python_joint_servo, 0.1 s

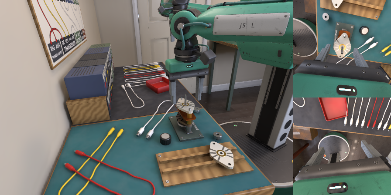R joints 109 56 -89 124 -71 98 -110, 445 -233 219, 0 0 -100, 0 -100 0, 110. L joints 94 26 -91 82 93 -92 129, 664 118 114, -1 2 -100, 96 -29 -1, 68. Torso joints 494. Base. Camera 956 490 359, -35 -82 -46, -90 43 -7
right.servo_j([1.908, 0.972, -1.547, 2.171, -1.243, 1.709, -1.916])
right.gripper.move(0.110)
left.servo_j([1.644, 0.459, -1.596, 1.430, 1.631, -1.603, 2.251])
left.gripper.move(0.068)
torso.move(0.494)
base.move(0.000, 0.000, 0.000)

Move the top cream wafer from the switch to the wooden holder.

right.servo_j([1.903, 0.974, -1.550, 2.175, -1.249, 1.704, -1.916])
left.servo_j([1.617, 0.461, -1.612, 1.437, 1.608, -1.567, 2.256])
torso.move(0.497)
